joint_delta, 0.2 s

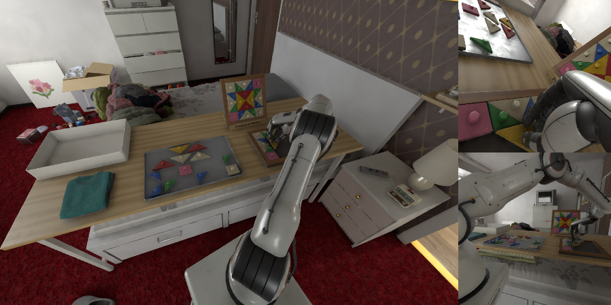R joints 59 53 61 17 90 -133, 531 -495 58, 6 7 -100, 84 53 9, 6, tips 22 51 176, 34 78 179, 9 79 178, -14 59 86, -31 57 78. Torso joints 460. Base. Camera 11 113 728, 60 -35 -72, -50 -86 0

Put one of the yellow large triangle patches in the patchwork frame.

R499503506505490498494t500503499i499498499m500499500r500500499l500500500 B500500500
